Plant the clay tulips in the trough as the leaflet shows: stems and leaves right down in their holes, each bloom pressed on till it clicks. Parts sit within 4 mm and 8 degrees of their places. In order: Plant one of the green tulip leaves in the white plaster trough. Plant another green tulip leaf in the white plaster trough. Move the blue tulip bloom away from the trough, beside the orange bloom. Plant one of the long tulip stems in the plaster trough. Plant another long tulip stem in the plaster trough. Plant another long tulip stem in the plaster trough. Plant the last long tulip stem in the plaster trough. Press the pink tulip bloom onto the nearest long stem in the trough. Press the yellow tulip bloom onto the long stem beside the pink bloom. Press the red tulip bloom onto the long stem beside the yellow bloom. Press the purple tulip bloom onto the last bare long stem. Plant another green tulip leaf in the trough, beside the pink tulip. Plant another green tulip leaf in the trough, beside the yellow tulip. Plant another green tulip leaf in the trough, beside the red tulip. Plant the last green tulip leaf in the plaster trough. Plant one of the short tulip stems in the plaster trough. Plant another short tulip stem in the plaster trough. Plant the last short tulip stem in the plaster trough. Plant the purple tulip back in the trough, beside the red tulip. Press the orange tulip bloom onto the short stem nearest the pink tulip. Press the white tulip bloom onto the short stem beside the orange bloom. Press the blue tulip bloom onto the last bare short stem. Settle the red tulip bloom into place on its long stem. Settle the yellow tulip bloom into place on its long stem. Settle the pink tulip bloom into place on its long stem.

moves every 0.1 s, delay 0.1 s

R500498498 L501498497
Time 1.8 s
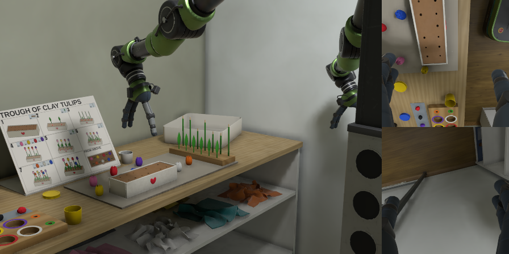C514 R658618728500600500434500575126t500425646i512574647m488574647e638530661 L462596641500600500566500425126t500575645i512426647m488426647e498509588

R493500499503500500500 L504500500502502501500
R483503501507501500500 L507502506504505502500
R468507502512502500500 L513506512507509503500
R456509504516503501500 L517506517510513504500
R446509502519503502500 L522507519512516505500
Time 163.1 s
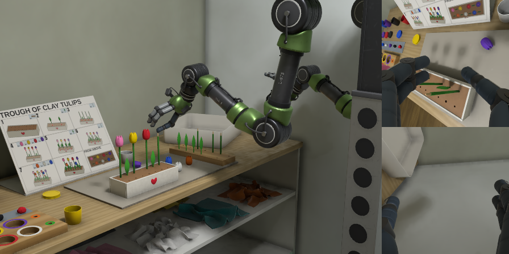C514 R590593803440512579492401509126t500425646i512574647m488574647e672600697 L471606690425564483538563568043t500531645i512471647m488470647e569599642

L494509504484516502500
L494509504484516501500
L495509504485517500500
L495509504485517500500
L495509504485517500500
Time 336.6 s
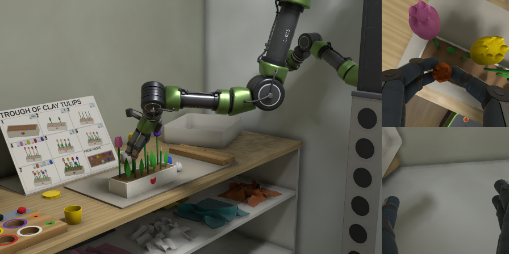C514 R590561803440512579492401509126t500425646i512574647m488574647e672568697 L457617642458589515535501594016t500514644i512482646m488480646e560566629

Lt500502500i500498500m500498500
Lt500503500i500497500m500497500
Lt500503500i500496500m500496500
Lt500513500i500490500m500490500
Lt500512501m500492500
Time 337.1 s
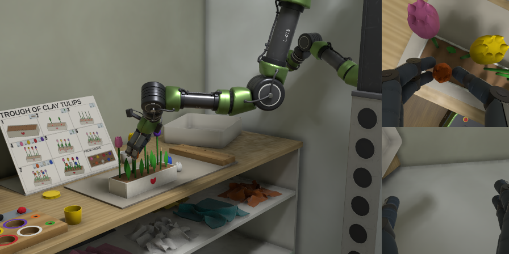C514 R590561803440512579492401509126t500425646i512574647m488574647e672568697 L457618642458589515535500594027t500520644i512477646m488475646e560566629

Lm500496500
Li500498501
L501497500t500502501
L503488499i500500501
L506478499
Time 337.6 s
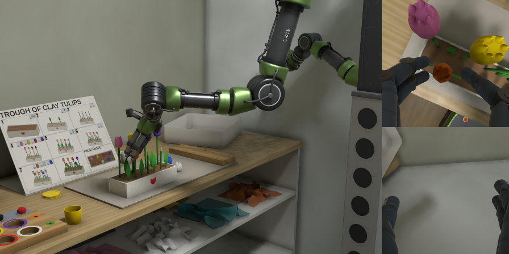C514 R590561803440512579492401509126t500425646i512574647m488574647e672568697 L457616642458589515535500594043t500530645i512471647m488471646e560566629

L512472504500501500500
L519473511500502501500
L529483524501505501500
L537494535501506501500
L543503542501508501500
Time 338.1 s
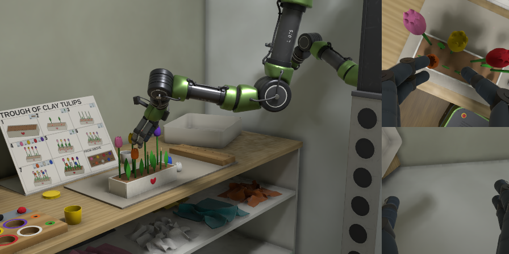C514 R590561803440512579492401509126t500425646i512574647m488574647e672568697 L465608647458589517538500593043t500531646i512470647m488471646e566567630

L546506545501508501500
L546507545501509501500
L545508546501509501500
L542513547501509501500
L537520547502510501500
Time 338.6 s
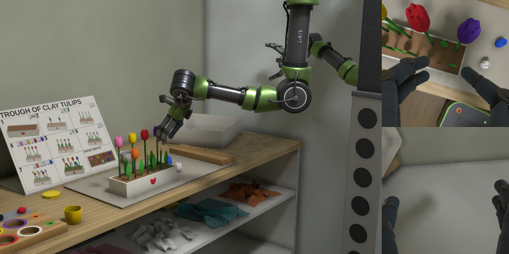C514 R590561803440512579492401509126t500425646i512574647m488574647e672568697 L484611667459588522549501587043t500531646i512470647m488471646e582568632

L529530547502510501500
L520537545502509501500
L511543542502508501500
L505544537501508501500
L501538529501507501500
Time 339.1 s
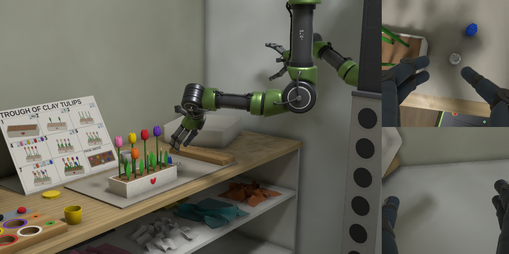C514 R590561803440512579492401509126t500425646i512574647m488574647e672568697 L494627689461587530561500579043t500531646i512470647m488471646e586568631

L500529521501505501500
L500517512
hold
hold
hold
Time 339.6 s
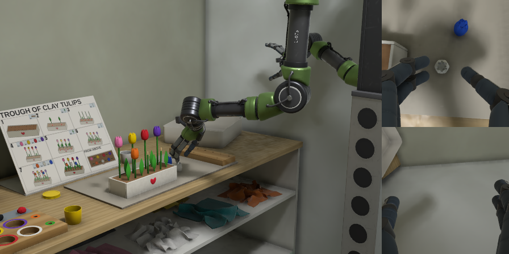C514 R590561803440512579492401509126t500425646i512574647m488574647e672568697 L494635695462587532564500577043t500531646i512470647m488471646e582568633

hold
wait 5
L498507501
L495515503500501500500
L495520503
L497521502
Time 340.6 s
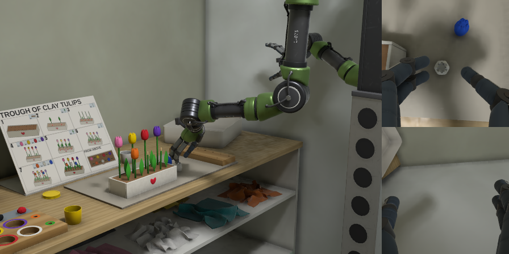C514 R590561803440512579492401509126t500425646i512574647m488574647e672568697 L493638695462587532565500576043t500531646i512470647m488471646e580568634

L498520501
L500517500
L501511499
L501505499
hold
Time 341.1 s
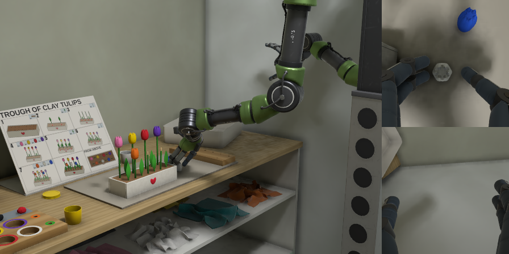C514 R590561803440512579492401509126t500425646i512574647m488574647e672568697 L492646696462587532565500576043t500531646i512470647m488471646e577568635

hold
hold
hold
Lt500495500i500506500m500504501
hold
Lt500495500m500504500
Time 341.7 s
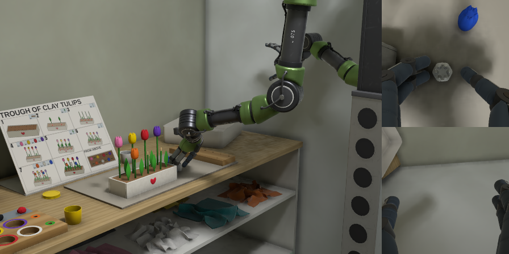C514 R590561803440512579492401509126t500425646i512574647m488574647e672568697 L492646696462587532565500576037t500527646i512474647m488472647e577568635

Lt500495500i500506500m500506500
Lt500495500i500506500m500506500
Lt500495500
Lt500495500i500506500m500506500
Lt500495500i500506500m500507500
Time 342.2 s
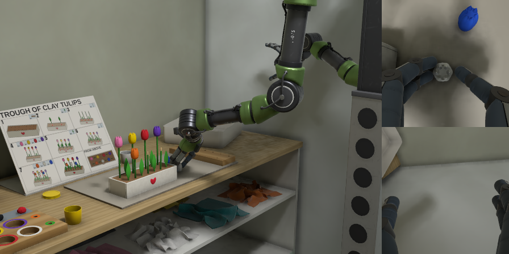C514 R590561803440512579492401509126t500425646i512574647m488574647e672568697 L492646696462587532565500576025t500521646i512481647m488476647e577568635

Lt500495500i500506500m500507499
Lt500499500i500501500m500507499
Lt500499499i500502499m500503499
Lt500487494i500511495m500511496
Lt500474487i500520491m500520492
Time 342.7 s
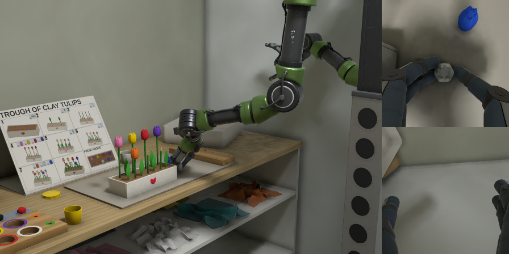C514 R590561803440512579492401509126t500425646i512574647m488574647e672568697 L492646696462587532565500576020t500519646i512484647m488480647e577568635

Lt500467481i500527487m500527488
L501498500t500469483i500525488
L501494500t500471484i500525488m500528488
L501487500500498500500t500474486i500523489m500526488
L501479499500496500500t500479490i500519492m500521491
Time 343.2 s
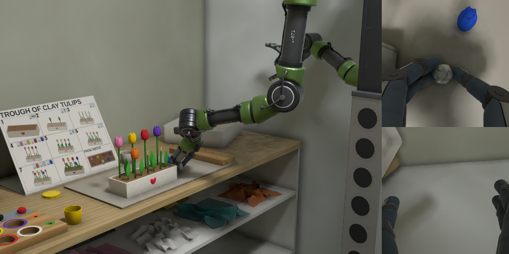C514 R590561803440512579492401509126t500425646i512574647m488574647e672568697 L492645696462587532565500576015t500515643i512486646m488480647e577568635

L501472496500494500500t500480492i500518493m500521492
L501466491501492501500
L501463481501490501500t500480491
L501462468500488500500
L501461458500487500500t500476488i500520491m500523490
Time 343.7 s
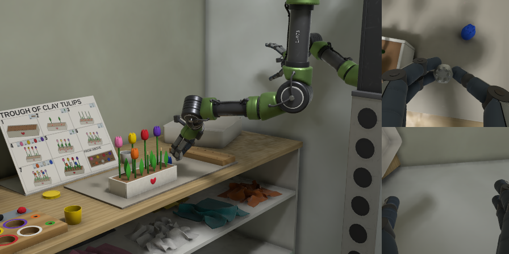C514 R590561803440512579492401509126t500425646i512574647m488574647e672568697 L492632692458586528556500583015t500516644i512486646m488481647e584568632

L501461453500486500500t500473486i500522489m500525489
L499462452500486500500t500471484i500525488m500528487
L495464451500485500500
L487469450500485500500
L477475451499485500500
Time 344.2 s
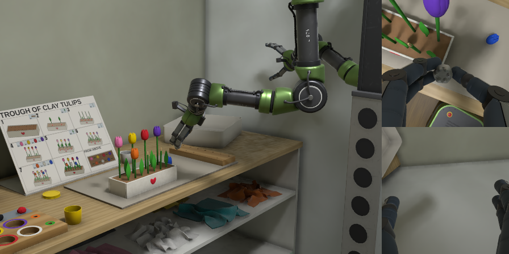C514 R590561803440512579492401509126t500425646i512574647m488574647e672568697 L490614669453587519535499594015t500515644i512486646m488481647e595567631

L469482454499486500500
L465489459499486500500
L469498469500489500500
L475506481t500474487i500522489m500526488
L483509491t500479491i500518492m500522491
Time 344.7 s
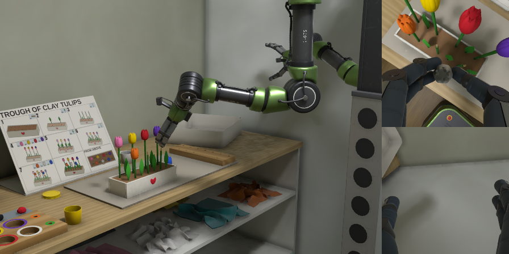C514 R590561803440512579492401509126t500425646i512574647m488574647e672568697 L477611653451587510518499598015t500515644i512486646m488481647e587568633

Lt500480492m500521492
hold
L501500499499500501500t500479491
hold
hold
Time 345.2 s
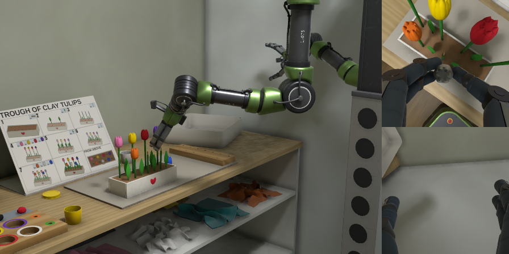C514 R590561803440512579492401509126t500425646i512574647m488574647e672568697 L474613652451587509518500598015t500516644i512486646m488481647e585568633

L495499501500500499500
L489499502499500497500
L484499502498500496500
L482500502498500495500
L484500502498500496500
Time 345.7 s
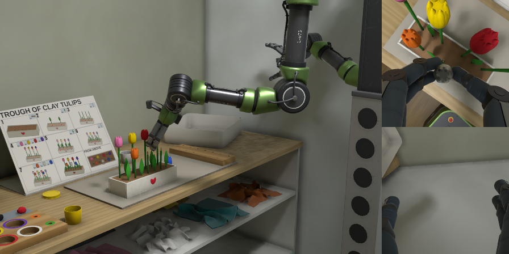C514 R590561803440512579492401509126t500425646i512574647m488574647e672568697 L470613653454588508518501598015t500516644i512486646m488481647e581568632

L488500501499500497500
L494501501
L498502500
L500503500
L501503500
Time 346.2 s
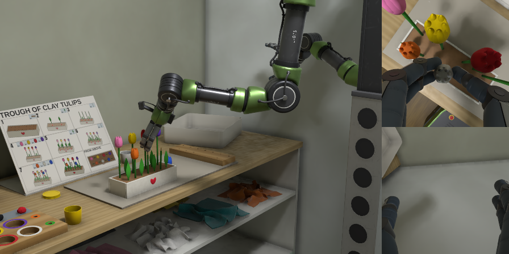C514 R590561803440512579492401509126t500425646i512574647m488574647e672568697 L466614653457590507518502598015t500516644i512486646m488481647e573568632

L501504500
hold
L501502499
hold
hold
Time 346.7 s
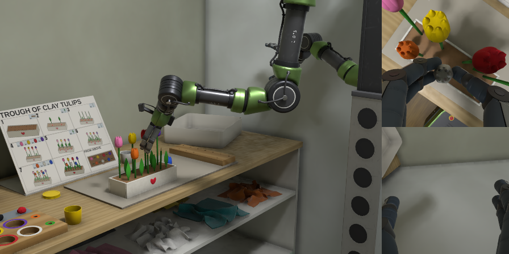C514 R590561803440512579492401509126t500425646i512574647m488574647e672568697 L466615653457590507518501598015t500516644i512486646m488481647e574568632

hold
L501502500
L501504500
L501507500
L501510500
L501512500
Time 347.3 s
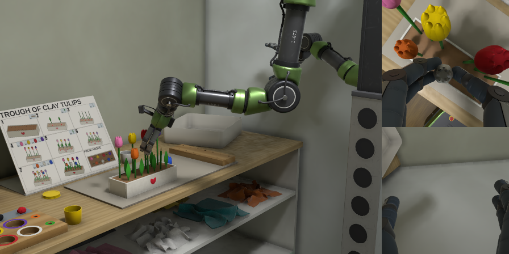C514 R590561803440512579492401509126t500425646i512574647m488574647e672568697 L466617653456590507518501598015t500516644i512486646m488481647e574568632

L501515500499500499500t500477489i500520491m500524490
L501516500496500499500t500474487i500522490m500526488
L501515500494500499500t500470483i500524488m500527488
L501514499497500496500
L500514498503500493500
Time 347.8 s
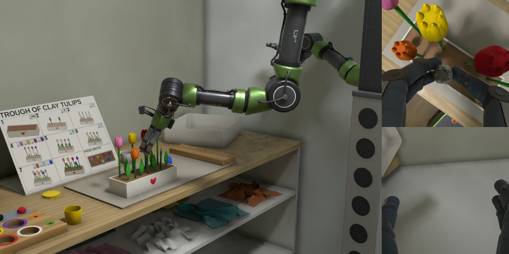C514 R591561803440512579493401509126t500425646i512574647m488574647e672568697 L466618654455589503518506598014t500515643i512486646m488480646e573568633

L501513497507500495500
L503513496509500499500
L504514497505500504500
L505514500499500506500
L504514501495500502500
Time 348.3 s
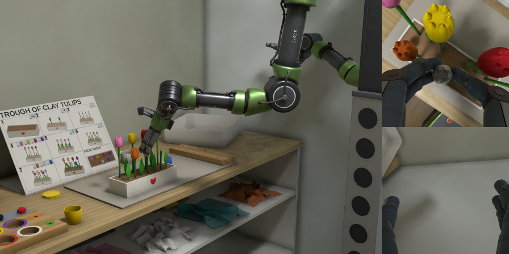C514 R591561803440512579493401509126t500425646i512574647m488574647e672568697 L465618653455589509518499598014t500514643i512486645m488480646e573568632

L502513502495500497500
L501513500498499495500
L500513499501500495500
hold
hold
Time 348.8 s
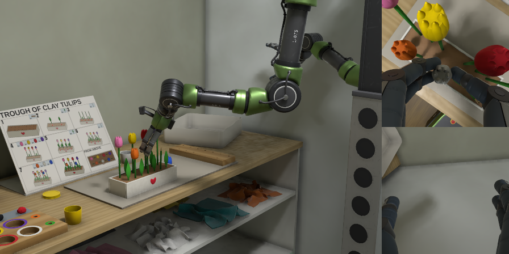C514 R591561803440512579493401509126t500425646i512574647m488574647e672568697 L466618654455589505518503598014t500514643i512486645m488480646e574568633

hold
hold
L503506500
L503500500
L502499500
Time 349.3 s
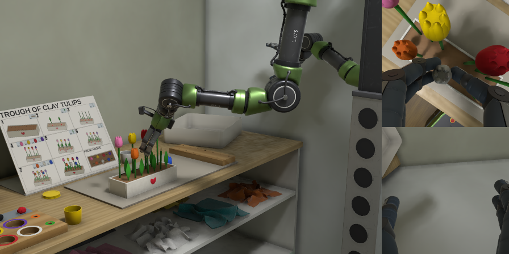C514 R591561803440512579492401509126t500425646i512574647m488574647e672568697 L466618654456590506518503598014t500514643i512486645m488480646e573568632

L501500500
hold
hold
L503500499
L503501499
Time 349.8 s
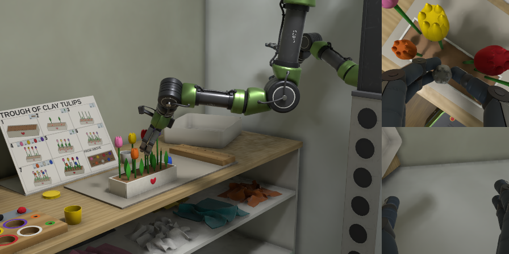C514 R590561803440512579492401509126t500425646i512574647m488574647e672568697 L466617654457590506518502598014t500514643i512486646m488480646e573568632

hold
L502501500
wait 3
Lt500478489i500519492m500522492
Lt500492497i500507498m500508498
Lt500501500i500499500m500499500
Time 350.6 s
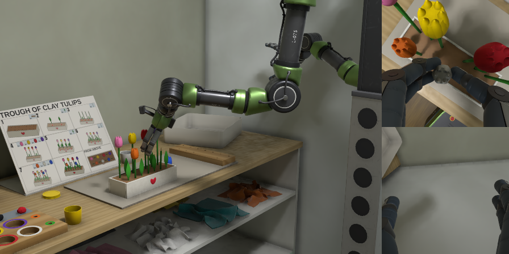C514 R590561803440512579492401509126t500425646i512574647m488574647e672568697 L467617654457590506518502598015t500515643i512485646m488479647e574568632

Lt500502500i500498500m500498500
L501501499t500503500i500497500m500497500
Lt500503500i500496500m500496500
Lt500512501i500487500m500490499
Lm500494500
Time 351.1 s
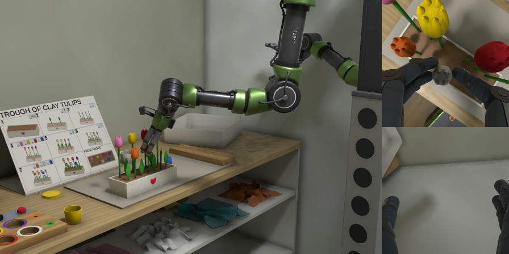C514 R590561803440512579492401509126t500425646i512574647m488574647e672568697 L467618654457590506518502598026t500520644i512480646m488474647e574568632

Lt500510502
Lt500505501
L501497500
L503488499i500500501
L506477499
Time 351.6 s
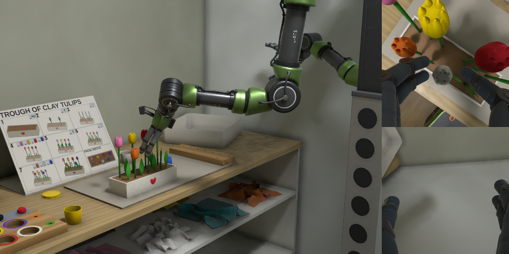C514 R590561803440512579492401509126t500425646i512574647m488574647e672568697 L467617654457590506518502598043t500530645i512470646m488470647e574568632

L514470501
L522469505501502501500
L535479514501504501500
L543491525501507501500
L539507538501508501500
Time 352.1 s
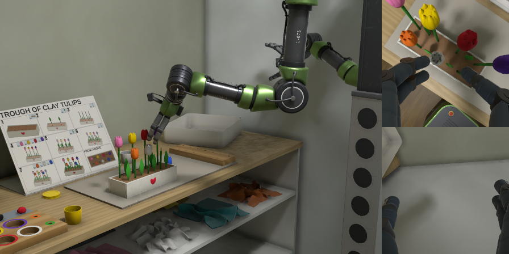C514 R590561803440512579492401509126t500425646i512574647m488574647e672568697 L475607656456590508521501598043t500530645i512471647m488470647e580568632

L529517549501509501500
L520524555501509502500
L516527557502509502500
L513529557502509502500
L509530556502510501500
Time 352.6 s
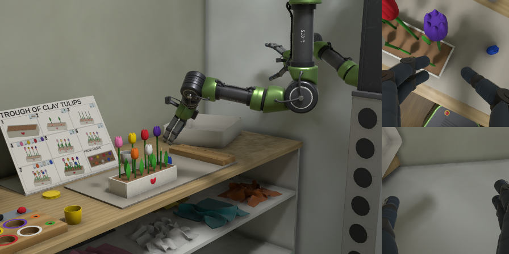C514 R590561803440512579492401509126t500425646i512574647m488574647e672568697 L486615679456588515533501594043t500530645i512471647m488470647e589568631

L504530556502509501500
L500531556502509502500
L494531554502508502500
L490531551502508502500
L490526541501506501500
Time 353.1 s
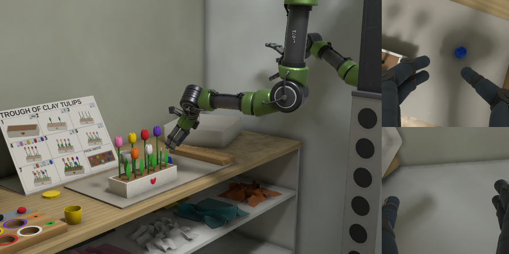C514 R590561803440512579492401509126t500425646i512574647m488574647e672568697 L487629703456587522545501589043t500530645i512471647m488470647e580568634

L491519530501505501500
L495510517
L498504507
hold
hold
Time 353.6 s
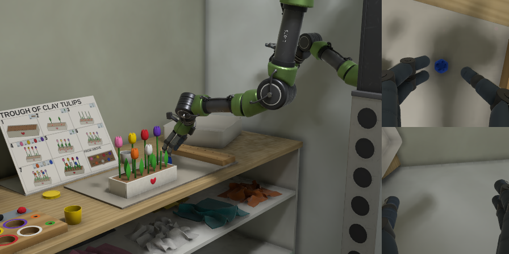C514 R590561803440512579492401509126t500425646i512574647m488574647e672568697 L484635714457586525550500586043t500530645i512471647m488470647e571567640

L500499500
hold
hold
L497507501
L494514502
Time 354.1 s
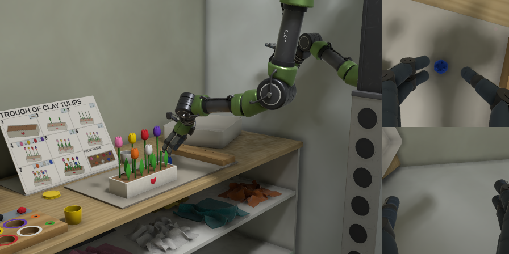C514 R590561803440512579492401509126t500425646i512574647m488574647e672568697 L484636714457586525550500586043t500530645i512471647m488470647e570567640

L493519502
L496521501
L498520500
L500517499
L501511499
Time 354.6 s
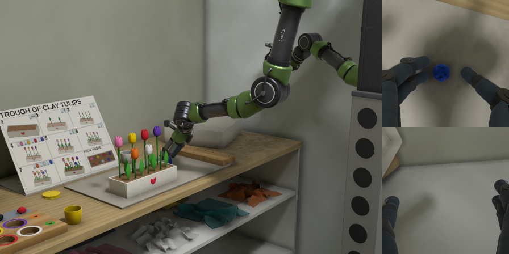C514 R590561803440512579492401509126t500425646i512574647m488574647e672568697 L481645715456586525550500586043t500530645i512471647m488470647e566566643

hold
hold
hold
Lt500496501i500505500m500505500
Li500506500m500506500
Lt500495500
